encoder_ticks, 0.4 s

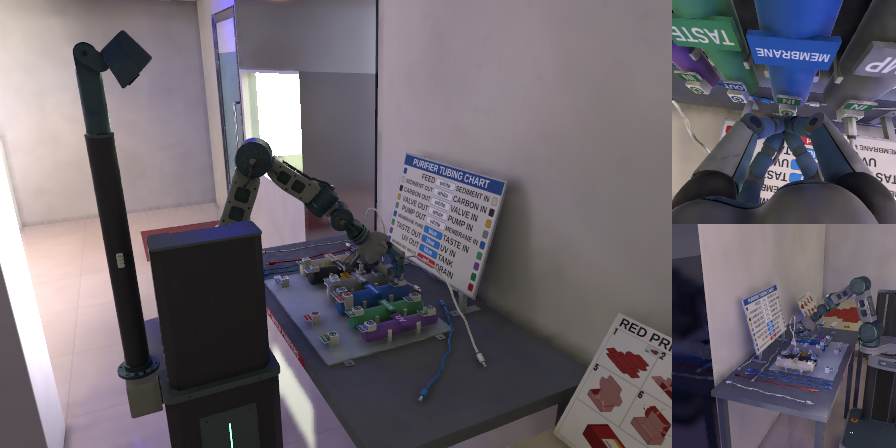R joints 39 70 13 122 -7 3 -64, 64 -585 118, -10 -67 -74, 76 -53 37, 4, tips 0 -9 158, 10 0 159, 0 14 156, -14 0 157. Torso joints 572. Base. Camera -1115 132 728, 87 -38 -32, -41 -91 -2
2496,2845,2195,3437,1965,2082,1319,4,0,-9,158,10,0,159,0,14,156,-14,0,157,572,0,0,2048

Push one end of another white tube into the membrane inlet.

2496,2846,2195,3438,1964,2080,1318,0,0,-1,154,-1,0,153,0,8,154,-8,0,154,572,0,0,2048
